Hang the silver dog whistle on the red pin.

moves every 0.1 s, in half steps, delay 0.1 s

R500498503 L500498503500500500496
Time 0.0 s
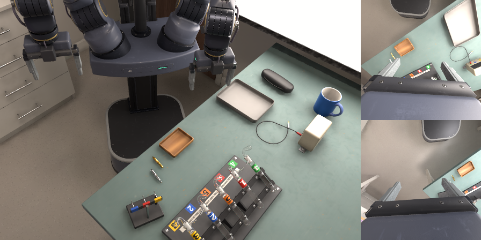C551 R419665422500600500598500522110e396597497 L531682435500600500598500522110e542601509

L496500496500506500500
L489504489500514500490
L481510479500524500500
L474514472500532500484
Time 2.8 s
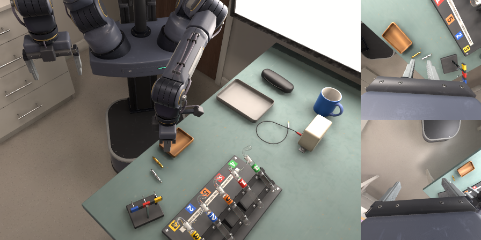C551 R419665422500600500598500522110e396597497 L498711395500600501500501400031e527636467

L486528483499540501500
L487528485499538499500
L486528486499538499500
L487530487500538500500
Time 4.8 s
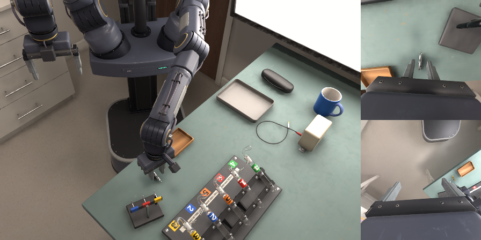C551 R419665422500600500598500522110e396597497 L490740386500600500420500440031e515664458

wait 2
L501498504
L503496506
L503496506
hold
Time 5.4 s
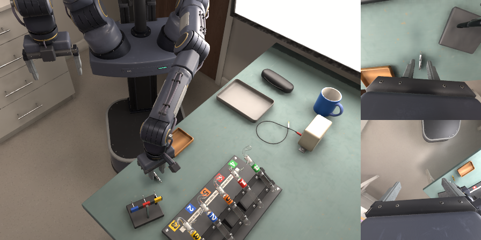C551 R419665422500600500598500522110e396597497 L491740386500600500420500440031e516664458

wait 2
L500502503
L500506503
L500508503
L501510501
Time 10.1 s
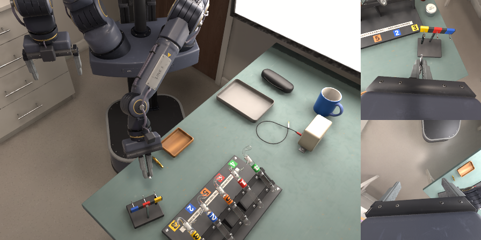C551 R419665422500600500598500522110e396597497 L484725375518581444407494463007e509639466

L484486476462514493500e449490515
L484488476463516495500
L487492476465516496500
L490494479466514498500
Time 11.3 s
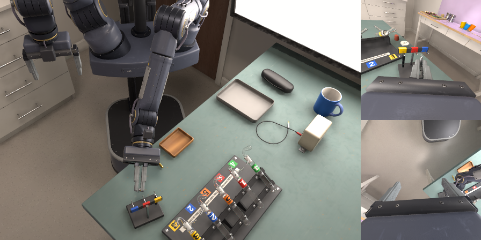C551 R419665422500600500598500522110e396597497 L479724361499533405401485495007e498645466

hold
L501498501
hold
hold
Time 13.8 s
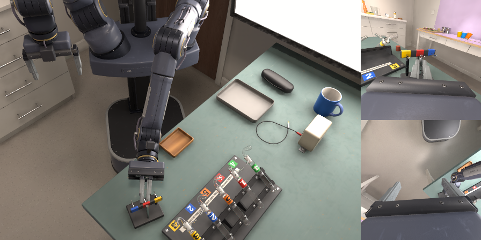C551 R419665422500600500598500522110e396597497 L484728353502511401400494498007e498662461

hold
L501500501500500500510
hold
hold
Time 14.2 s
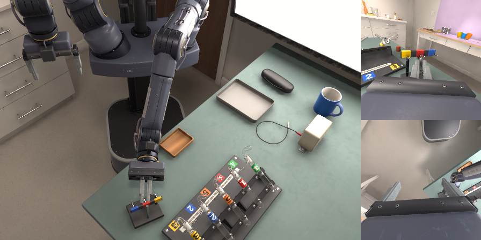C551 R419665422500600500598500522110e396597497 L484728353502511401400494498007e498663461

hold
L501496504
L500496508
L500494517
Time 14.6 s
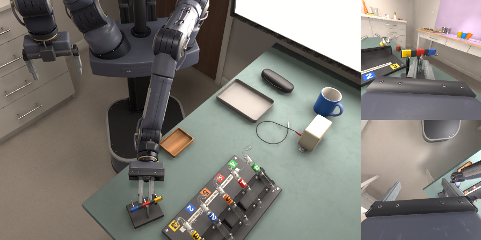C551 R419665422500600500598500522110e396597497 L484728354502511401400494498017e498663461

L499494530
L499490544
L501484557
L501476565500500500527
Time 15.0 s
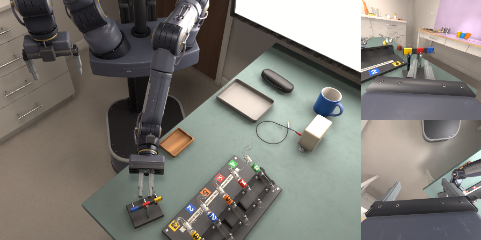C551 R419665422500600500598500522110e396597497 L483727361502511401400495498017e497658462

L499472561
L501472551
L502476535
L502484521
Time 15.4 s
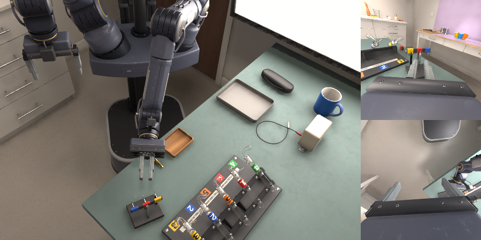C551 R419665423500600500598500522110e396597497 L483722372501511401400495498020e496647466

hold
L501496504
hold
hold
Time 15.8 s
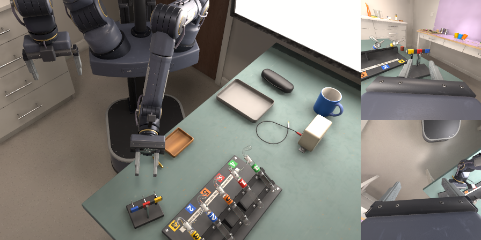C551 R419665422500600500598500522110e396597497 L483720374501511401400495498044e496645467

hold
hold
hold
hold
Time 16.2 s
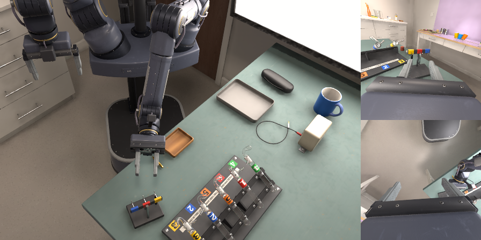C551 R419665422500600500598500522110e396597497 L483720374502511401400495498044e496645467

L500498503
hold
hold
hold
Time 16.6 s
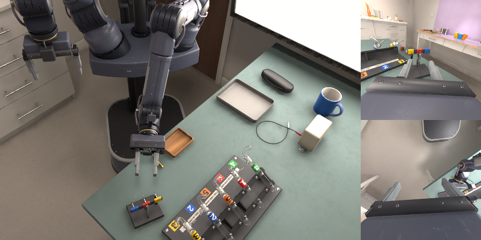C551 R419665422500600500598500522110e396597497 L483720374502511401400495498044e496645467

L501498501
hold
hold
hold
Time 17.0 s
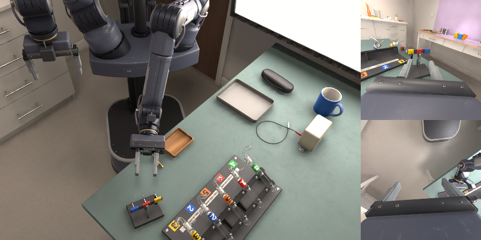C551 R419665422500600500598500522110e396597497 L483720374502511401400495498044e496645467

done
